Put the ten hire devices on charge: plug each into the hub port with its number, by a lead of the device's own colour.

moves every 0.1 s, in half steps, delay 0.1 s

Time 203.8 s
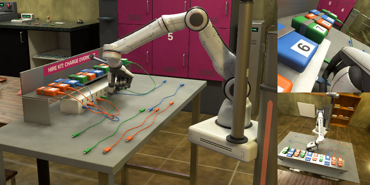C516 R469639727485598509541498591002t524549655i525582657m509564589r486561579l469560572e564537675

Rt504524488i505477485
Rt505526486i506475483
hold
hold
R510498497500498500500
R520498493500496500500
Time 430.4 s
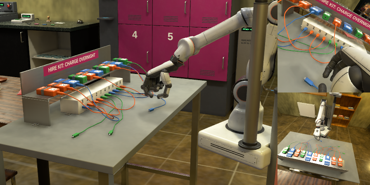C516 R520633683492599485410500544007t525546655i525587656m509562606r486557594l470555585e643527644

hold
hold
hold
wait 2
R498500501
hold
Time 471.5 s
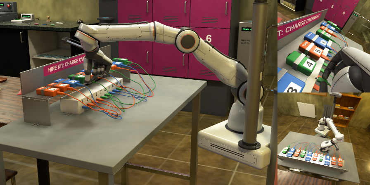C516 R445612683484599507539499592000t524552654i526580657m509564589r485561579l469559572e551556651

Rt502511495i502490494m500500499r500501499l500501499
R503498498m500499501l501500500
hold
hold
R504496499
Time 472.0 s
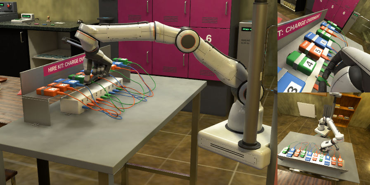C516 R445613683484598507539499592000t526552654i526580656m509564588r486562578l468560571e551556651

Rr500500501l501499501
hold
hold
R503500510499498498500
R501500519499496496500
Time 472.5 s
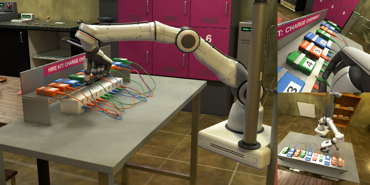C516 R445612683484598507539499592000t526552654i526580656m509564588r486562579l469559572e551556651

R502500523498494494500
R501498522499494496500
R499496516500496497500
R497498507
R495498503
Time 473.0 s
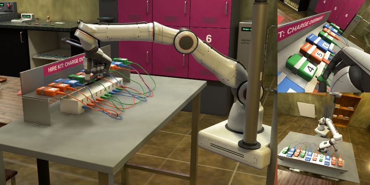C516 R445613688488599506534498594000t526552654i526580656m509564588r486562579l469559572e549558653

R495496503
R497498502501500502500
R497498502
Rt501513493i503487493m500500501
Rt501516492i503485492
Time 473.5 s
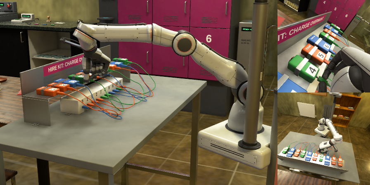C516 R443612688488599506535498594000t526552654i526581656m509564588r486562579l469559572e548560653

Rt502518491i503483490
Rt503521489i504480488
Rt503523487i505478486
Rt503524486i505477485
hold
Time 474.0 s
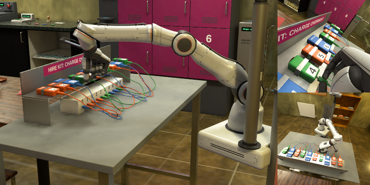C516 R443612688488599507535498594000t526552654i526581656m509564589r486562579l469559572e548560653

hold
hold
hold
R498500501501504502500
R497502502501508504500
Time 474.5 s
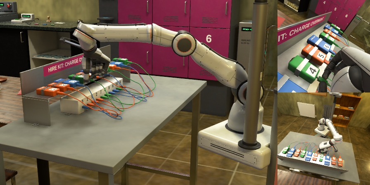C516 R443612688487599507535498594000t525552654i526581656m509564589r486562579l469559572e548560653

R496502501501510504500
R494500502501510504500
R494502502502510503500
R493500505502510503500
R492502503502510503500
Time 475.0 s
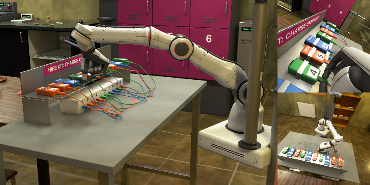C516 R442613689484598509544498590000t524552654i526581656m509564589r486562579l469559572e545564653

R494502502502508506500
R496502501502504503500
hold
R498504501499500498500
Rt507522488i505477486
